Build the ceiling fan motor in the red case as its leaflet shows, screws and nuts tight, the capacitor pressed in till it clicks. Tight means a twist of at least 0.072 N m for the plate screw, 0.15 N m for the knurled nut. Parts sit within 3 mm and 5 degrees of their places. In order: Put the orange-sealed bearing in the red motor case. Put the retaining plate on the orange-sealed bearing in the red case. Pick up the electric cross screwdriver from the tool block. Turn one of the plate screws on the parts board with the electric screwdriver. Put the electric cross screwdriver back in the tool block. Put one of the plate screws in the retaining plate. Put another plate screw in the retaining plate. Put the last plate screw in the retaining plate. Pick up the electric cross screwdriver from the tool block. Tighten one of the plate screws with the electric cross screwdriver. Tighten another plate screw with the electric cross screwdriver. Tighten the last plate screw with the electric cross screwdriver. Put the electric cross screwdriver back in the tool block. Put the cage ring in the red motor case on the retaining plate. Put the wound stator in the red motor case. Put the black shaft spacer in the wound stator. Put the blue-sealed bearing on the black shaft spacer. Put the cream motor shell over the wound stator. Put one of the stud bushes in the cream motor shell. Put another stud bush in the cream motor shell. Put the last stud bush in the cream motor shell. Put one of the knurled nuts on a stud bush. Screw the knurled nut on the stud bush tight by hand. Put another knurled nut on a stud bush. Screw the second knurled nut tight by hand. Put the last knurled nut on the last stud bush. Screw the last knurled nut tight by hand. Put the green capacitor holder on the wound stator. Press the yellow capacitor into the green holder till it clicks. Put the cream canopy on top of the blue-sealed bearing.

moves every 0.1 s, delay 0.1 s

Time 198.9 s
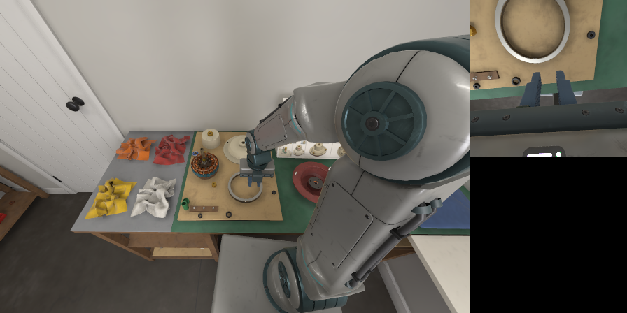C550 R512643337501600502600499496022e533519280

R456513488
R457513487
R457513487
R457514487
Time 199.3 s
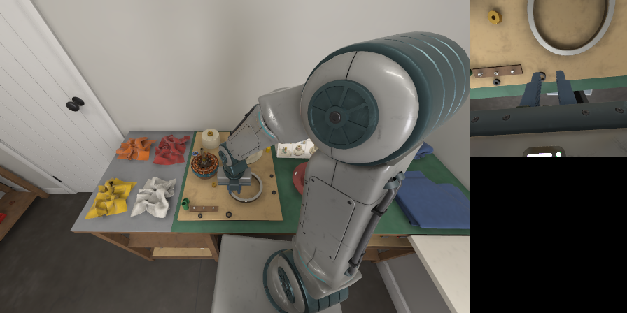C550 R494648332501600502600499496022e527522287

R460520488
R466526491
R478530495
R490531498
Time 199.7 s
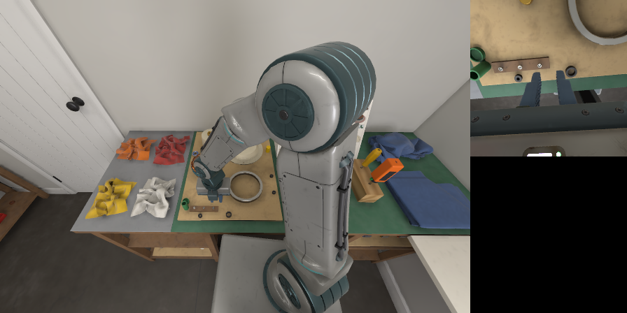C550 R477657327501600502600499496022e516526295

R498525499
R501516500
R501507500
R501502500
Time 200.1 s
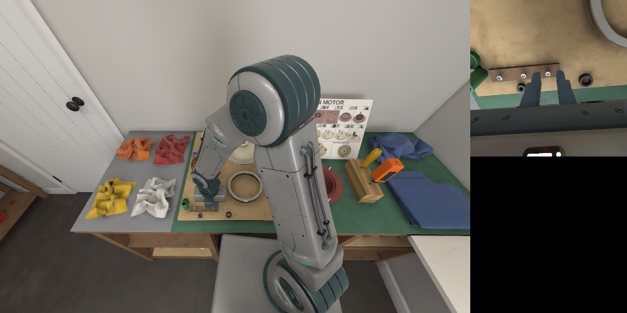C550 R474667327501600502600500496022e509532302

hold
hold
R500504499500500500497
R499508499500500500495
R498510499
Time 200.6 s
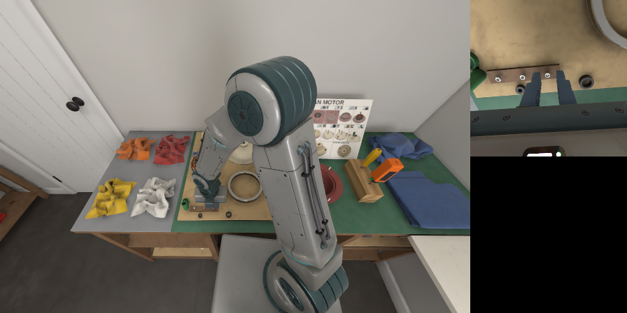C550 R474669327500600502600500496020e508532302

R498509499
R499506499
hold
hold
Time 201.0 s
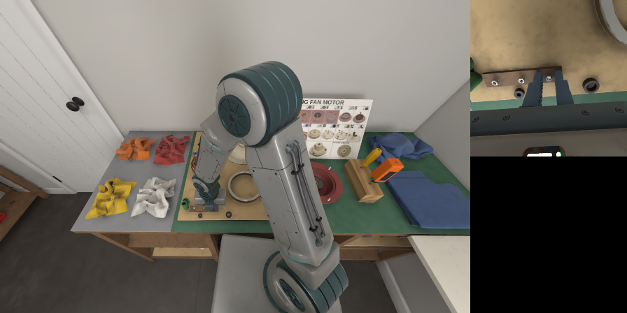C550 R474672326500600502600500496017e505534304

hold
R500500500500500500497
hold
R500500500500500500497
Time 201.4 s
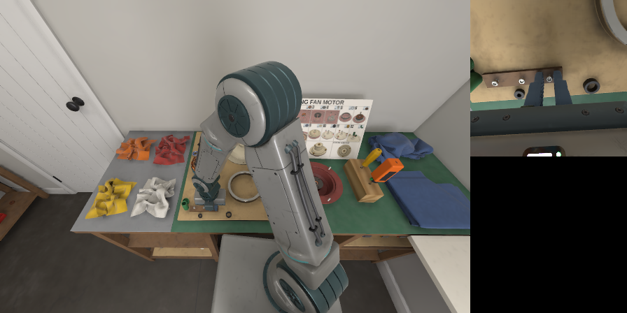C550 R474672326500600502600500496014e505534304

hold
R501500500500500500497
hold
hold
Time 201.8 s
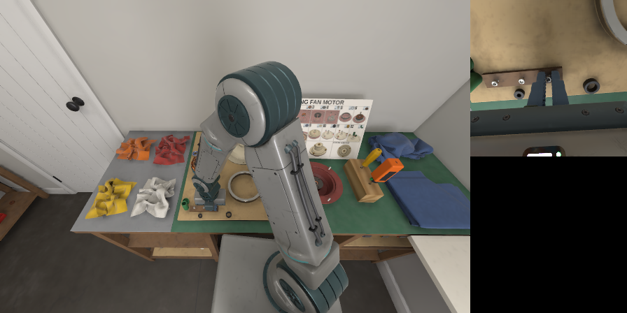C550 R474672326500600502600500496008e505534304

hold
R500500500500500500497
hold
hold
R500495500
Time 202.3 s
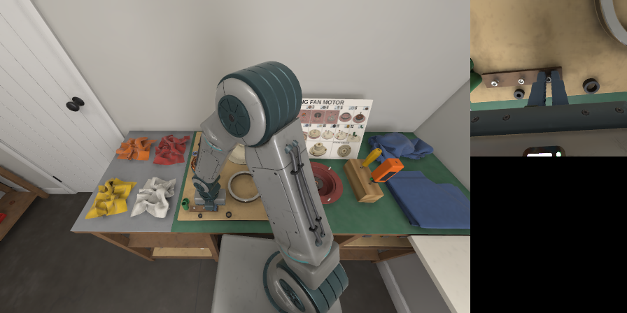C550 R474672326500600502600500496008e505534304

R500488500
R499477499
R500469499
R508464502
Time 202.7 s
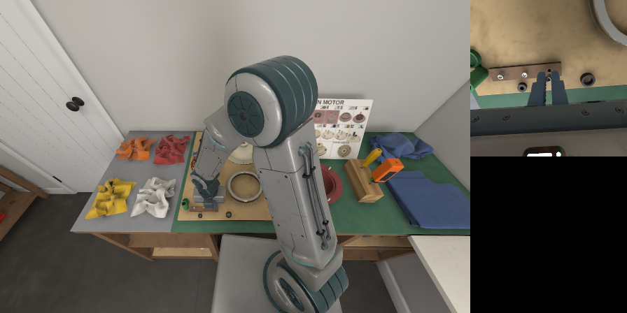C550 R473665326500600502600500496008e508531301

R518464505500502500500
R532474508500507500500
R542486511500510500500
R547495514500512500500
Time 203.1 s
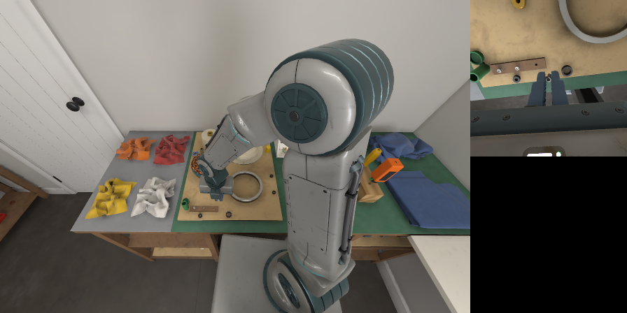C550 R483653329500600502599500490008e520524292

R547499515500512500500
R546499513499512499500
R546497511500512499500
R547498510500512500500
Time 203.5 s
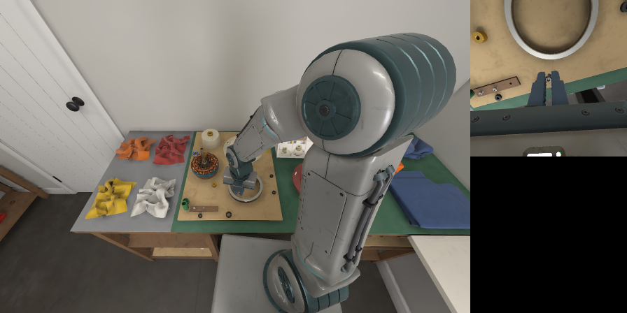C550 R503652334501600501596500472008e528522289

R546499510500512500500
R546499512500512499500
R546499514500512499500
R546498515500513500500
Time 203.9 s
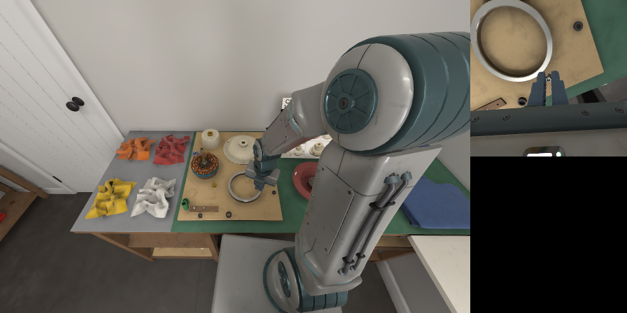C550 R523651339501600501590500456008e534521288

R546498516500513500500
R545499515500512499500
R545500513500512499500
R546501512500512500500
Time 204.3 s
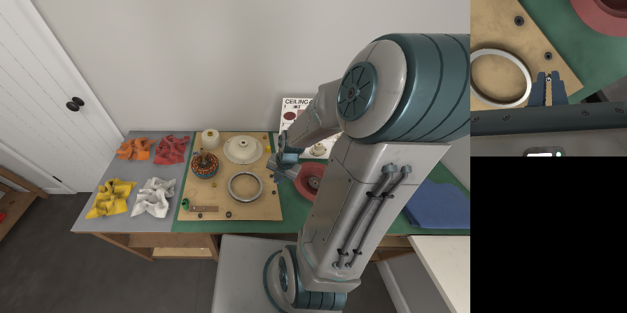C550 R543651345501600501580500440008e539522291

R547501512500512500500
R546499512500512499500
R545497512500512499500
R545496512501512500500
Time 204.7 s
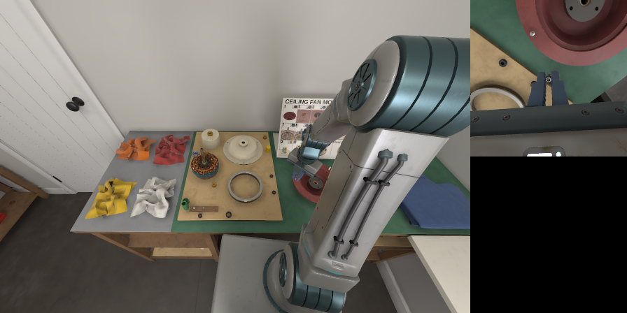C550 R563650350501600501568499427008e545524295

R545495514501511500500
R545496514500507499500
R544499514
R541511511
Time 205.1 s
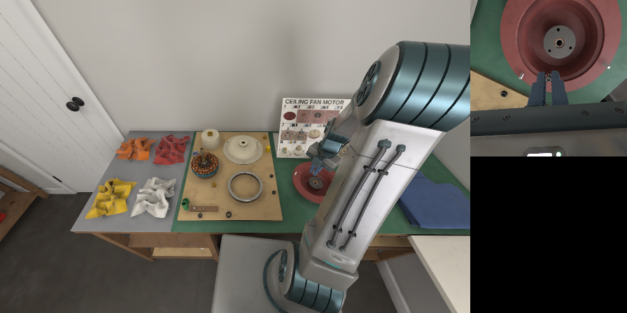C550 R582649356502600501558500419008e551527300

R535523508
R521531504
R508533502
R501525501
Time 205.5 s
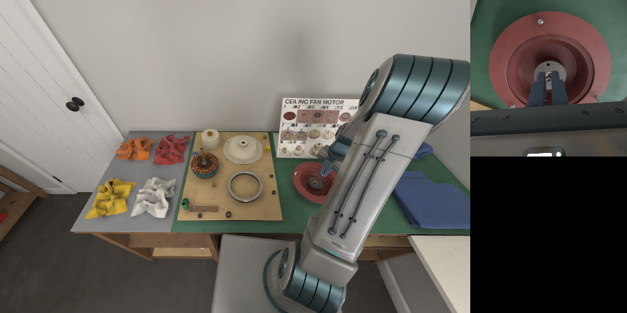C550 R594659359502600500558499419008e560533309

R500515501
R500506500
hold
R500500500
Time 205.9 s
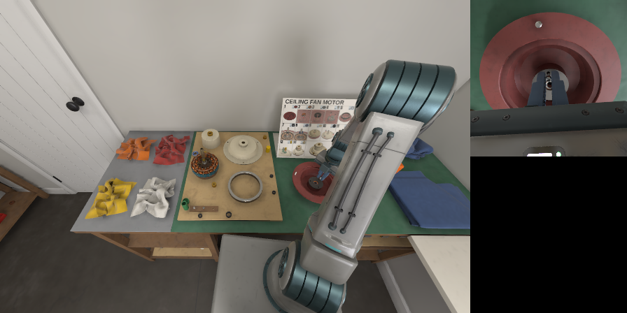C550 R595665359502600501558499419008e563537314

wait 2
R499502501
R498503501
R499503501
R500502500
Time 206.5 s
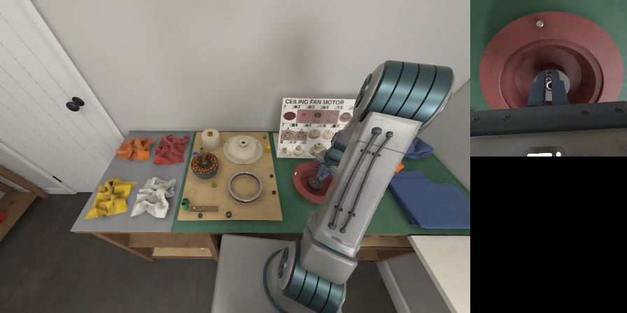C550 R594666359502600501558499419008e563537314

R500503500
R500503500
R500503500
R500502500
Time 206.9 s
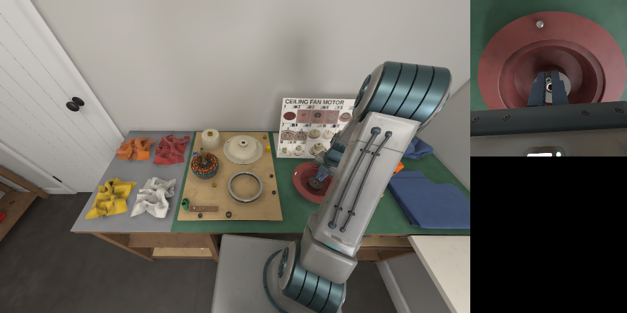C550 R594667359502600501558499419008e563538315

R500502500
R500503500
R500503500
R500503500
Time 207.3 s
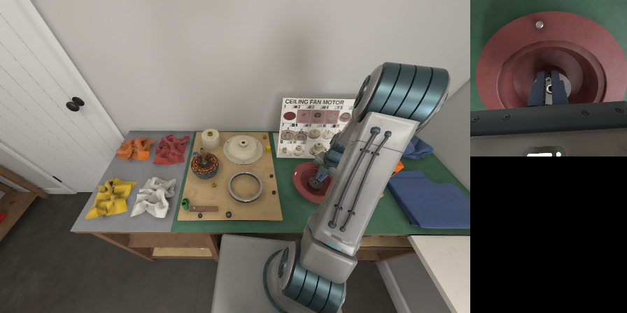C550 R594668359502600501558499419008e563539316

hold
hold
hold
R499500500500500501509
hold
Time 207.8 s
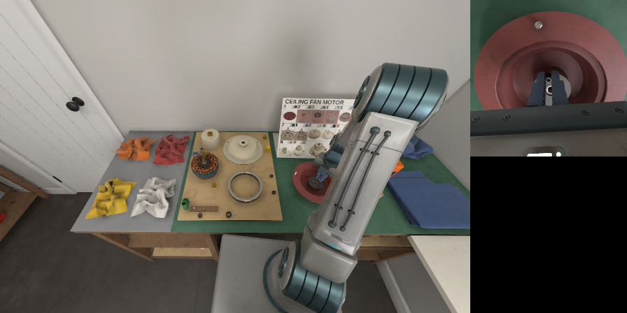C550 R594668359502600501558499419008e564539316

hold
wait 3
R500495500
R500489500
R500477500
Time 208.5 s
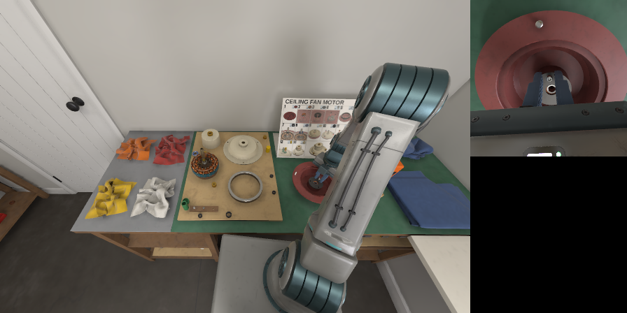C550 R594668359501600501558500419017e564539315

R498467499
R490462497
R480464494
R468477491500498500500
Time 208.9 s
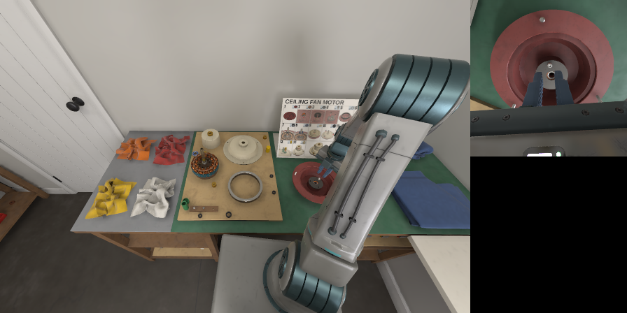C550 R592655359501600501558500419017e559532308

R458492489500495500500
R455500489500491500500
R456502489500489500500
R456502488499489500500
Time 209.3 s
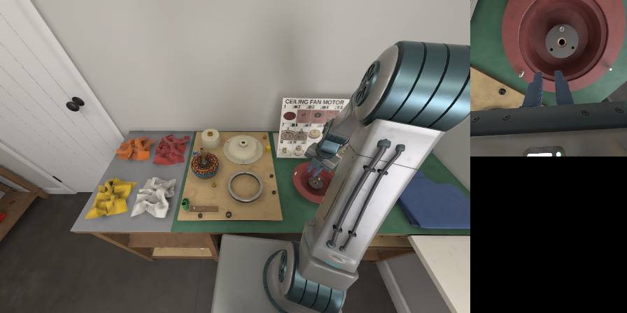C550 R577650355502600501564500423017e550526300

R455502489499489500500
R454502489500489500500
R455502489500489500504
R456502488500489500500
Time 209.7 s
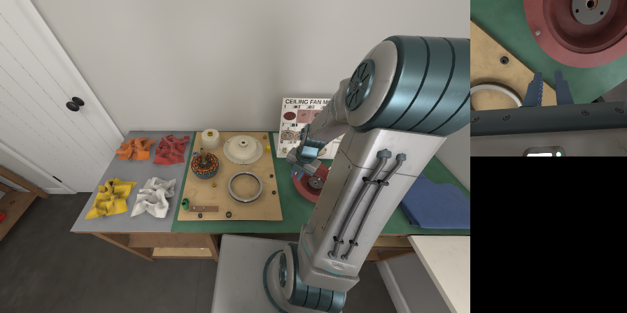C550 R557650350502600501576499435017e544524295

R456503487500489501500
R455502487500489501497
R453501488500489500500
R452501489500489500500
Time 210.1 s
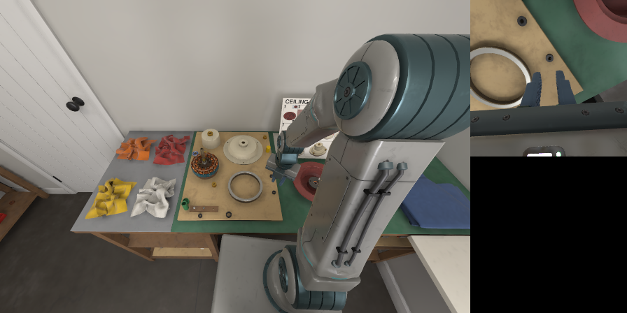C550 R538652345501600502585500448018e538522291

R452503490500489501500
R453503490499489501500
R454502489499489500500
R455501488500489500505
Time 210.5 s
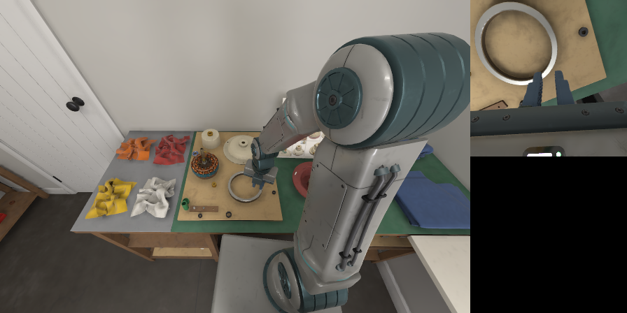C550 R517652340501600502593499462018e532522291

R456501487500489501500
R455500487500489501500
R453499488500489500497
R454499488500489500500
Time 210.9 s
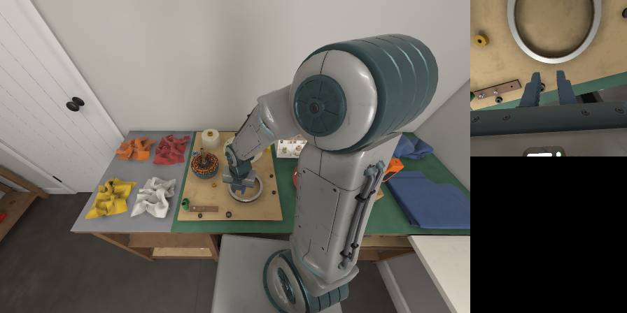C550 R498653335501600502598499478023e526523291

R456500488500489501500
R457501487500491501500
R457503488500493500500
R460512489500496500500
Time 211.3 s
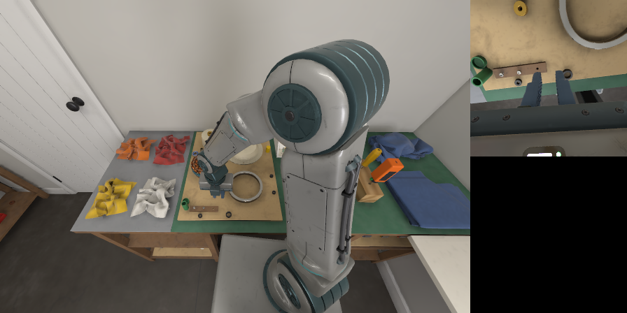C550 R478653330501600502600499493020e518525292

R466523491
R478531495
R490532498
R498525500
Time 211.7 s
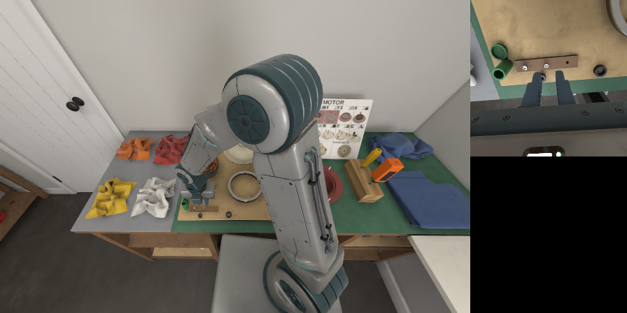C550 R464661326501600502600499497020e507531298

R501516500
R501507500
R501502500
hold
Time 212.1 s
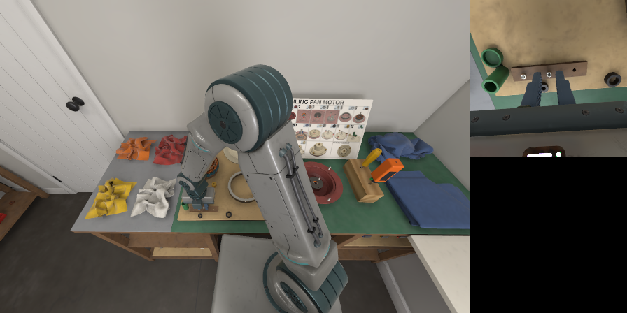C550 R464669326501600502600499497020e501535302

hold
R501502501500500500503
R501505501500500500496
R501507501
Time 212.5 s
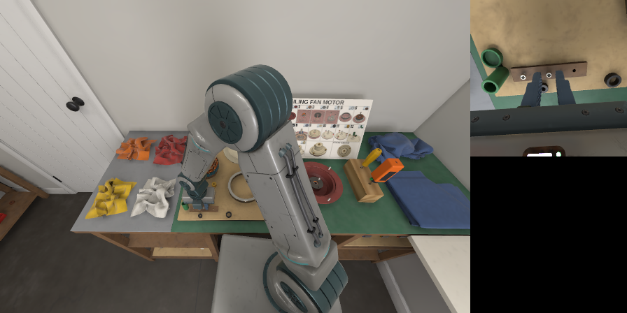C550 R464669326501600502600499497021e501535302

R501507501
hold
R500501500
hold
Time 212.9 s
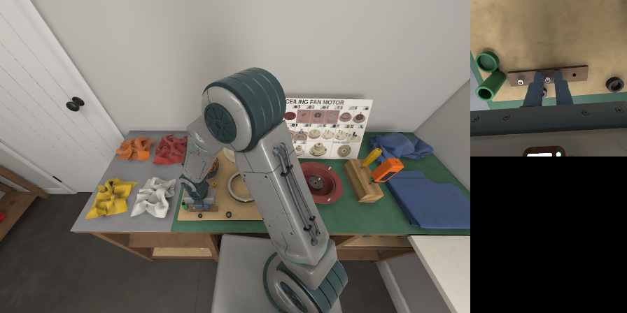C550 R464672327501600502600499497016e500536304

hold
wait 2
R500500500500500500497
hold
R500500500500500500497
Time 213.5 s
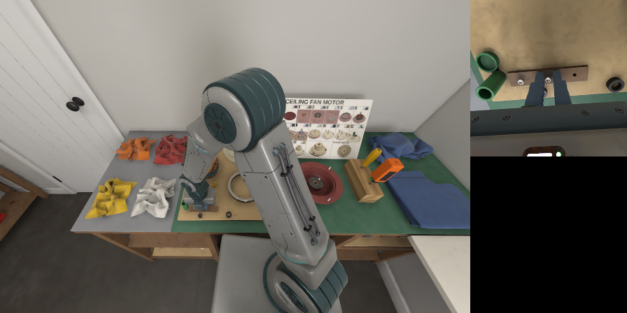C550 R464672327501600502600499497013e500536304

hold
R500500500500500500497
hold
hold
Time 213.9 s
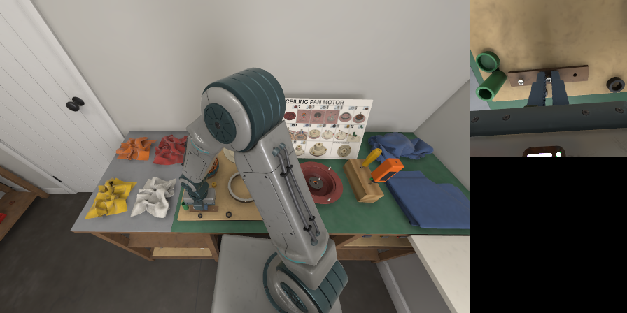C550 R464672327501600502600499497008e500536304

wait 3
R501495500
R501488500
R500477501
R501468502
R509463503500501500500
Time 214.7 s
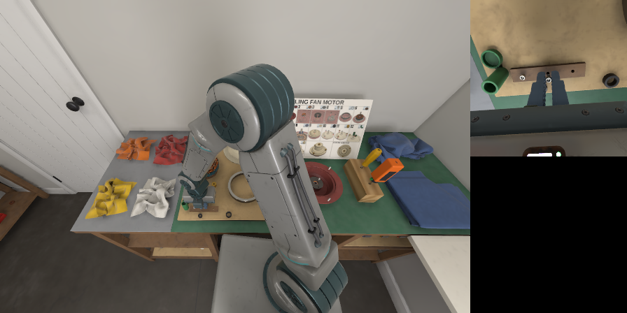C550 R464667327501600502600499496008e503533301

R520465503500503500500
R533476507500506500500
R541488512500510500500
R545496515499512500500
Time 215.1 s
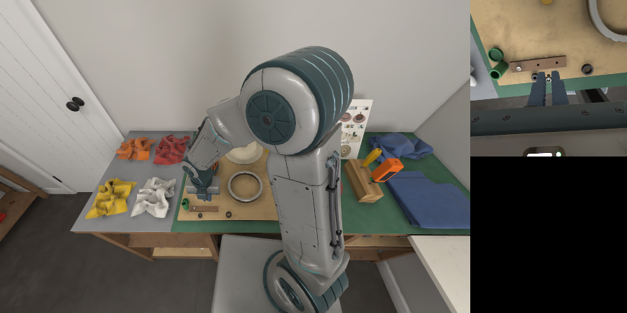C550 R472653329500600503600500492008e515526293

R546498514499512500500
R547499513500512500500
R546500511500512499500
R545499510500512499500
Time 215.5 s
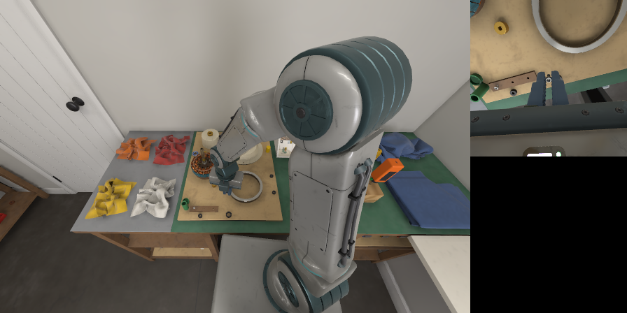C550 R492652335500600502597500474008e523523291

R544497511500512500500
R545497512500512500500
R546497514500512499500
R547498513500512499500
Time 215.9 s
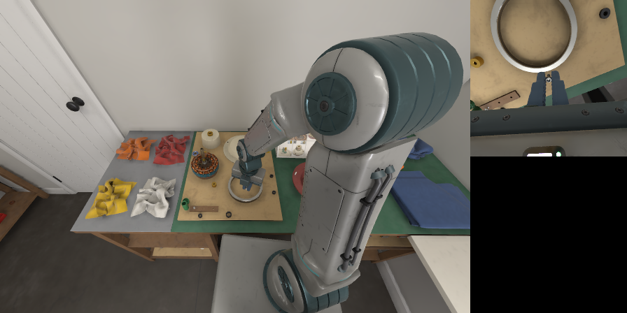C550 R511651339501600501591500458008e530522290

R548498512500512500500
R548497511500512500500
R546497511500512499500
R544499511500512499500
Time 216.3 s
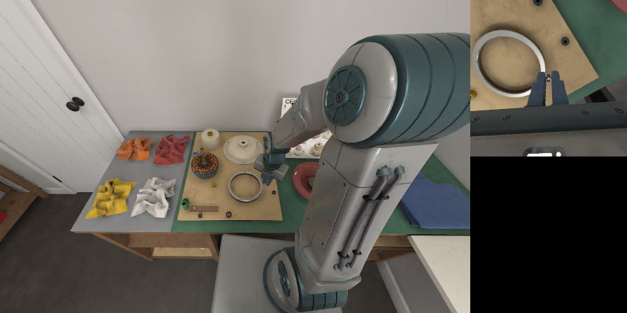C550 R532650344501600501582500442008e536522290

R543500512500512500500
R544499513500512500500
R545498513500512499500
R545498512501512499500
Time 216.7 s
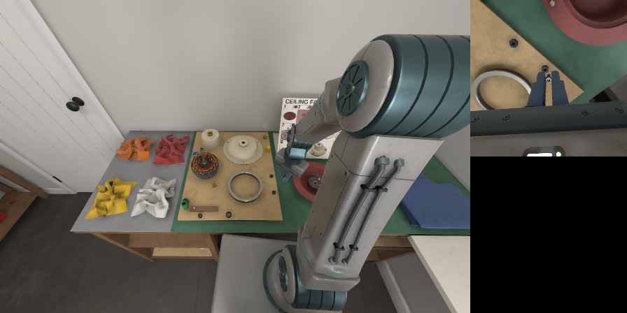C550 R551650349501600501570500429008e541523294

R545498511501512500500
R546498511500508500500
R546500512e521508513
R541510510
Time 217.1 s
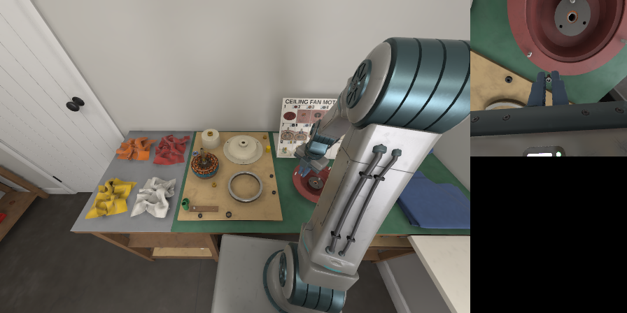C550 R570649354501600501558500418008e547525299

R533522507
R519531505
R508533502
R502525500
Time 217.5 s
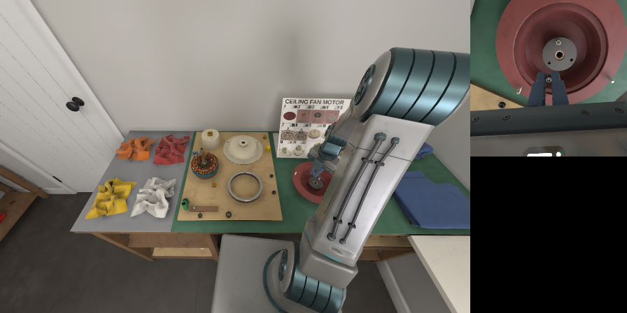C550 R584657358501600500558500418008e556531307

R500515499
R500506499
R500502500
hold
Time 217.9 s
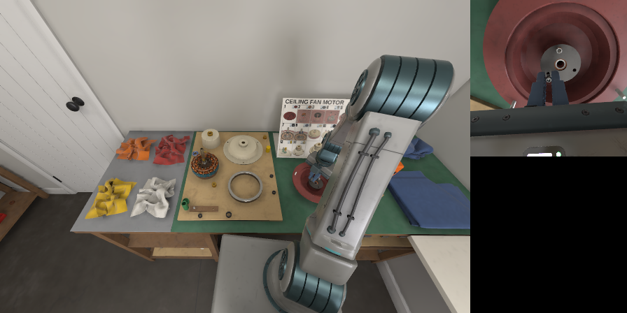C550 R585665357502600501558500418008e558535312

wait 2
R499501499
R498502499
R498503500
R499503500
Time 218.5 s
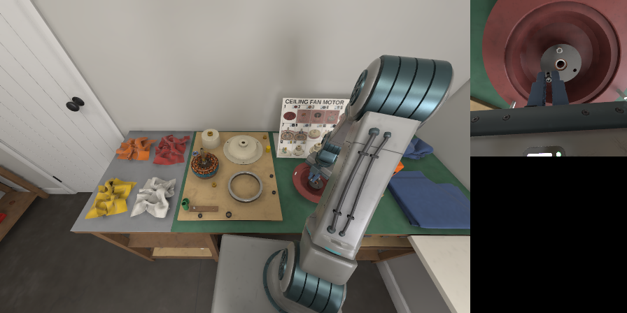C550 R584665357502600501558500418008e558535312

R500503500
hold
R500502500
R500502500
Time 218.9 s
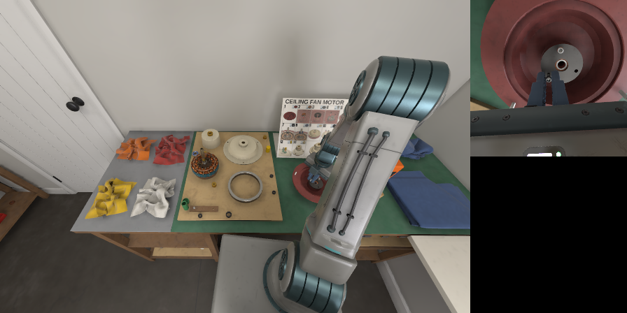C550 R584666357502600501558500418008e558535313

R500503500
hold
R500502500
hold
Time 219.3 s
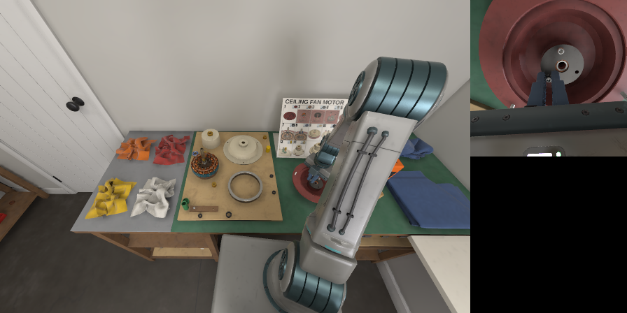C550 R584667357502600501558500418008e559536314

R500501500
hold
hold
R500500500500500500509
hold
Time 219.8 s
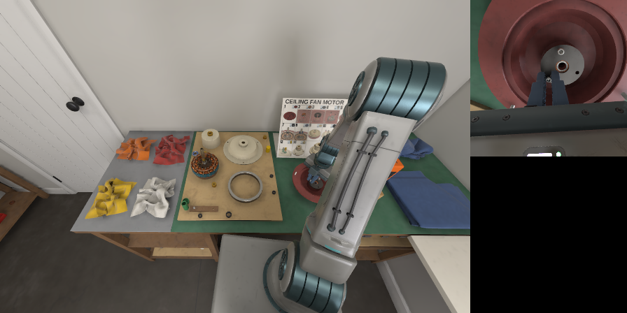C550 R584668357502600501558500418008e559536314

hold
hold
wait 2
R500494500
R500488500
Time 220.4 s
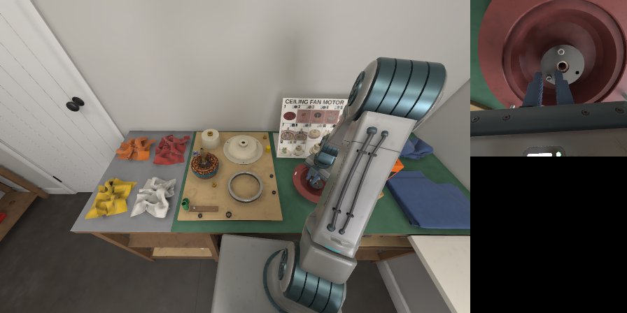C550 R584668357502600501558500418017e559536314

R499478500
R497471499
R489467496
R479469494
